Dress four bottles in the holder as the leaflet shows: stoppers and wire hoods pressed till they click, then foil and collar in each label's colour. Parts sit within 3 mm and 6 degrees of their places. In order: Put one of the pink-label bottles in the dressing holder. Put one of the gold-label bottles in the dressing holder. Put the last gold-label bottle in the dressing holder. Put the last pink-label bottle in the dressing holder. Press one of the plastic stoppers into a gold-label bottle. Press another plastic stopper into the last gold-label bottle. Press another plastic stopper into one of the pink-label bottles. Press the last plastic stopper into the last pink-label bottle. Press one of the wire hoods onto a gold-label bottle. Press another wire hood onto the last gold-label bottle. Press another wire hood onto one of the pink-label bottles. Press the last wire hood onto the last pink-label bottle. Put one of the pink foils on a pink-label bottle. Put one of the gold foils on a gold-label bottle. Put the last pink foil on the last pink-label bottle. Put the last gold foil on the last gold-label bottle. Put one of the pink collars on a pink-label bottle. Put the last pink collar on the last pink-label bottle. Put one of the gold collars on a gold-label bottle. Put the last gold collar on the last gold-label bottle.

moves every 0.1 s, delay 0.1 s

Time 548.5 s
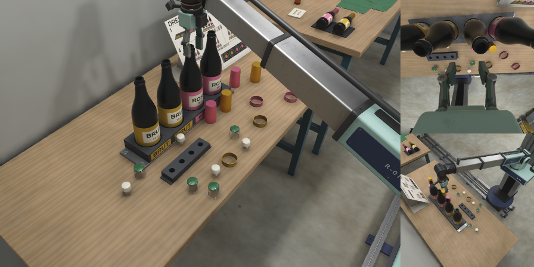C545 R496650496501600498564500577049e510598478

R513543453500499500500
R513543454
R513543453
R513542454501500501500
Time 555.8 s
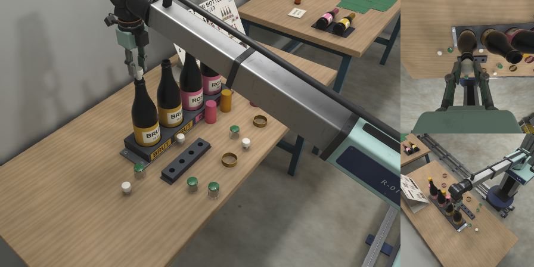C545 R454644465500600500563500578028e474594450

R500517500
R500513500
hold
hold
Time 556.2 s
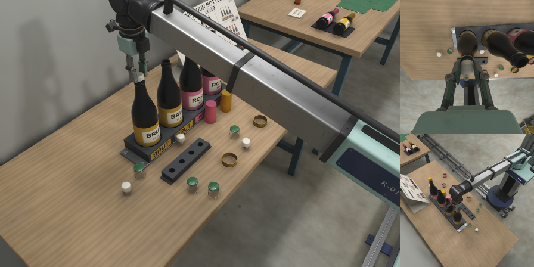C545 R454646465499600500563500578028e474595450

R500508500
R500504500
R500500500
R500498500
R500497500
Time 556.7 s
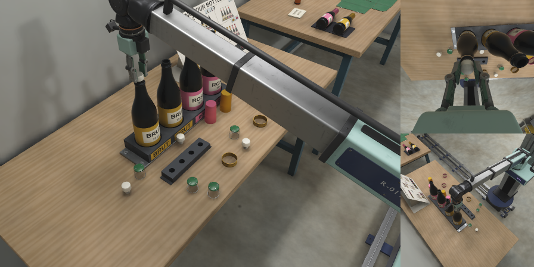C545 R454646465500600500563500578028e474595450

hold
hold
R500497500500500500516
hold
hold
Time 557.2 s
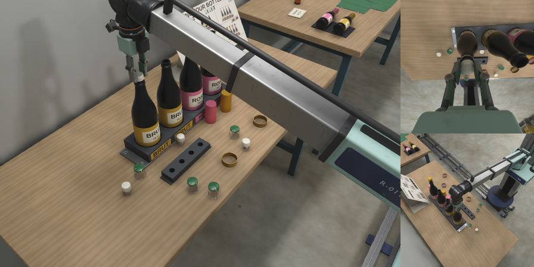C545 R454646465500600500563500578028e474595450

hold
hold
hold
hold
hold
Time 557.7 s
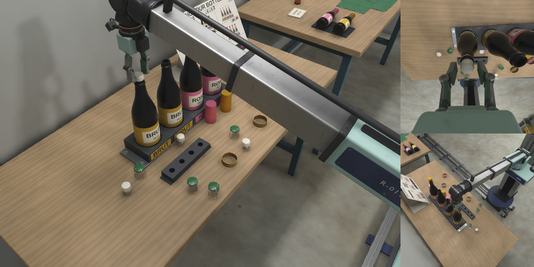C545 R454645465500600500563500578044e474594450

R500489499500500500506
R500477497
R498470490
R495473481
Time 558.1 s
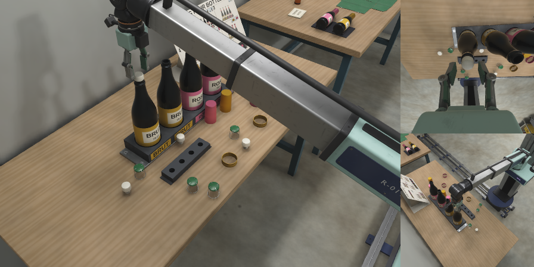C545 R454639464500600500563500578050e474589449

R491489468
R489504457
R488519448
R486528444
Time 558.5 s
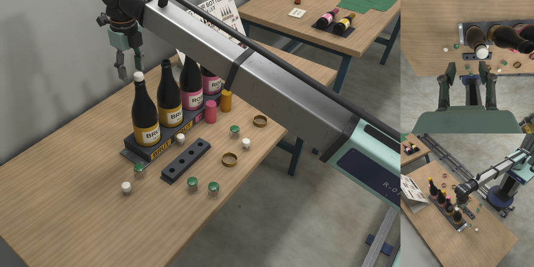C545 R451639450500600500563500578050e471588437

R486532444
R486536445
R487541448
R488546453
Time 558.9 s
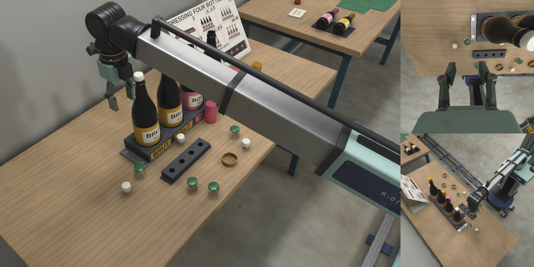C545 R446651431500600500563500578050e467599419

R489552460500500500500
R491556467
R494561475
R496564483
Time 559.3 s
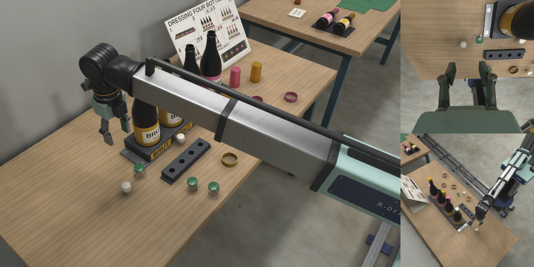C545 R442670419500600500563500578050e465616408

R498566491
R498566495
R499563498
R500558499
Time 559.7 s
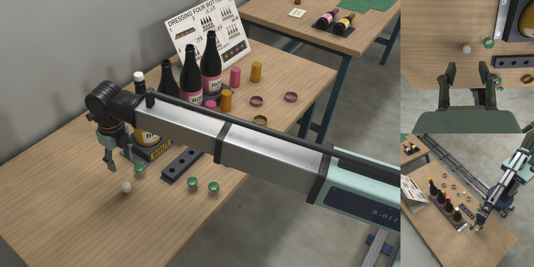C545 R442693416500600500563500578050e464637406

R501546500
R501533500
R500517500
R500508500
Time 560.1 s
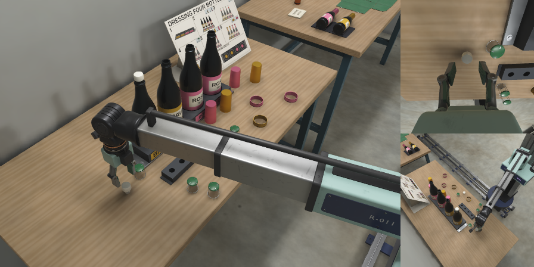C545 R442707416500600500563500578050e465649406

hold
hold
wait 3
R500510500
R500520500
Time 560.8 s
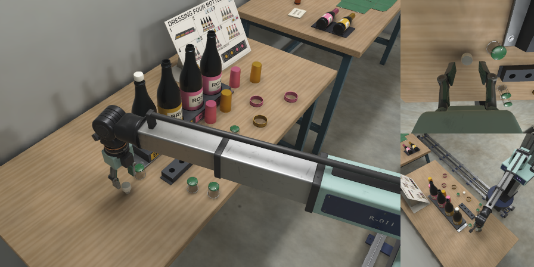C545 R442708416500600500563500578050e465650406

R500526500
R500524500
R500515500
R500507500
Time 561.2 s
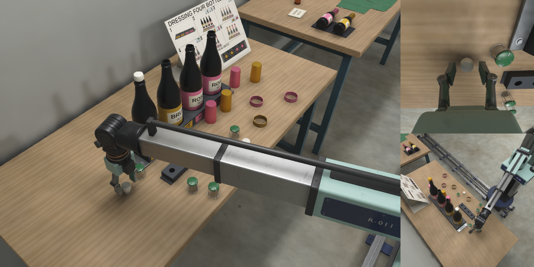C545 R442716416500600500563500578050e465657406

hold
R500500500500500500468
hold
hold
hold
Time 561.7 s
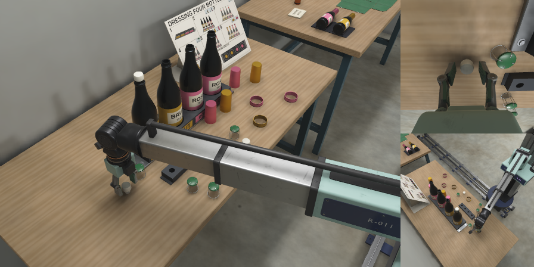C545 R442716416500600500563500578047e464657406

hold
hold
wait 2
R501489501
R502475502
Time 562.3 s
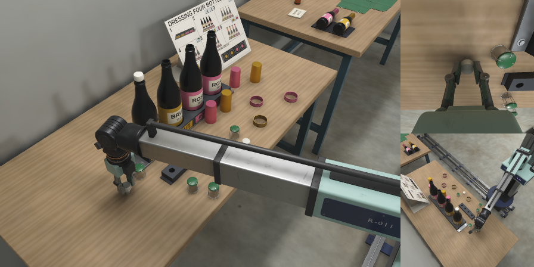C545 R442716416500600500563500578028e465656406

R507458507
R513449513
R521447522
R528449530
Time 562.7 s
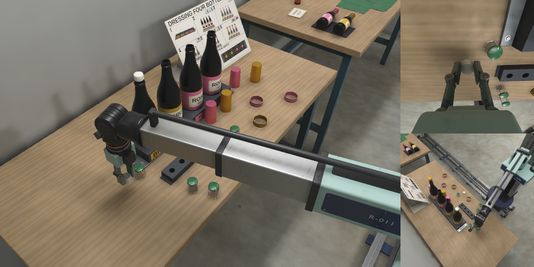C545 R445702419500600500563500578028e468642409

R534452535
R536455537
R535456539
R533455541
